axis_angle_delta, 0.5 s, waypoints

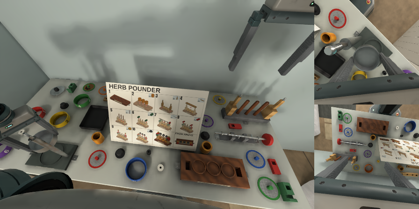R 468 -229 404, 0 0 -100, 0 100 0, 128. L 263 509 121, 0 -1 -100, -79 61 -1, 89. Base. Head 8 52. Camera 127 12 623, 61 9 -79, 14 -99 0

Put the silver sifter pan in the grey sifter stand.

right position: 0.0 -0.1 0.0; rotation: 0.04 -1.00 0.03 0.1
left position: -2.2 1.5 -4.4; rotation: 0.70 0.43 0.58 0.4; gripper: 8.4
base: 0.0 0.0 0.0
head: -0.2 -0.3
